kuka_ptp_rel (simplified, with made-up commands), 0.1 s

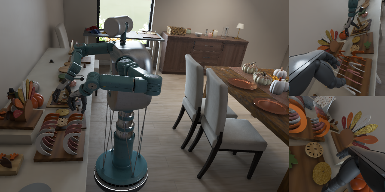R joints 87 16 -100 105 44 -61 65, 448 53 142, -1 0 -100, 79 61 0, 96, tips 16 -11 123, 24 106 124, 7 106 125. L joints 85 115 -76 121 116 -59 -34, 320 450 282, 0 0 -100, -82 58 0, 42, tips 15 -18 124, 24 -76 126, 7 -75 125. Torso joints 324. Base. Camera 227 1535 907, -20 -88 -43, -98 17 11

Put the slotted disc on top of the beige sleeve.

R: PTP_REL {A1 -0.60, A2 -4.25, A3 -0.64, A4 -5.59, A5 2.45, A6 3.62, A7 -5.60}
L: PTP_REL {A1 -0.08, A2 -0.07, A3 -0.22, A4 0.00, A5 -0.11, A6 0.21, A7 -0.03}
L: GRIP(42.7)
SET_torso({t1 1.2})
